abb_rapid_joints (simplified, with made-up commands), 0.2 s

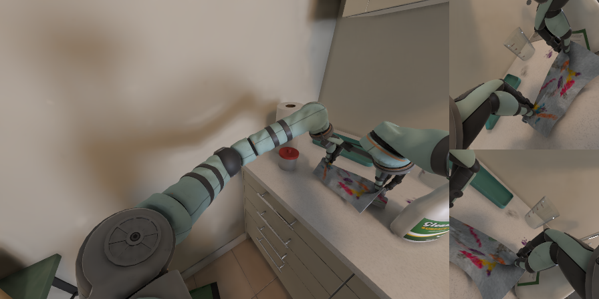R joints 120 17 -110 60 -115 84 -109, 630 15 1005, 0 0 -100, 89 -46 0, 0, tips 13 32 105, 18 42 105, 4 38 105. L joints 74 40 -34 70 90 -89 27, 666 158 1007, 0 0 -100, -84 54 0, 0, tips 12 -34 106, 19 -43 106, 4 -42 106. Torso joints 229. Base. Head 48 28. Camera 133 69 1372, 51 66 -55, 74 -67 -11
T_ROB_R: MoveAbsJ [120.2,17.3,-109.9,59.6,-114.6,83.9,-108.7], v10, fine, tool0;
T_ROB_R: g_MoveTo 0.0;
T_ROB_R: Set_thumb [13.3,32.3,104.6];
T_ROB_R: Set_index [18.3,41.6,105.3];
T_ROB_R: Set_middle [3.6,38.2,104.6];
T_ROB_L: MoveAbsJ [74.2,40.0,-34.1,70.1,90.0,-88.9,27.2], v10, fine, tool0;
T_ROB_L: g_MoveTo 0.0;
T_ROB_L: Set_thumb [12.5,-34.2,105.8];
T_ROB_L: Set_index [19.0,-42.7,105.7];
T_ROB_L: Set_middle [3.8,-42.3,106.3];
Set_torso [228.7];
Set_base [0.0,0.0,0.0];
Set_head [48.2,28.1];

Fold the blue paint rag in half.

T_ROB_R: MoveAbsJ [120.3,17.4,-110.0,59.6,-114.7,83.9,-108.6], v10, fine, tool0;
T_ROB_R: Set_thumb [17.1,66.1,85.8];
T_ROB_R: Set_index [14.4,18.5,91.9];
T_ROB_R: Set_middle [4.6,28.0,98.1];
T_ROB_L: MoveAbsJ [74.2,40.0,-34.1,70.0,89.8,-88.8,27.1], v10, fine, tool0;
T_ROB_L: g_MoveTo 0.2;
T_ROB_L: Set_thumb [17.6,-73.4,85.1];
T_ROB_L: Set_index [13.8,-16.7,90.7];
T_ROB_L: Set_middle [4.3,-28.9,98.4];
Set_base [0.1,0.0,0.0];
Set_head [48.1,28.0];
